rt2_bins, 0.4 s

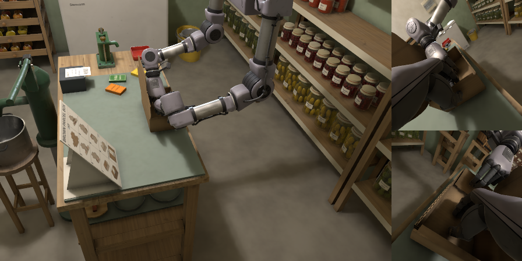R 334 -49 829, -2 -2 -100, -1 100 -2, 28, tips 15 24 124, 22 66 125, 5 68 124, -11 41 64, -27 38 58. L 334 95 867, 0 -13 -99, 2 99 -13, 11, tips 15 -36 120, 22 -62 123, 5 -62 122, -12 -41 59, -27 -38 54. Base. Camera 589 1114 1726, -26 -71 -66, -95 30 6

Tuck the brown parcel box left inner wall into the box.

0 128 128 128 128 128 128 173 128 128 128 128 128 128 128 128 128 128 128 128 128 128 128 129 131 122 92 129 129 232 126 145 136 129 121 131 128 121 132 128 127 126 128 127 126 128 128 128
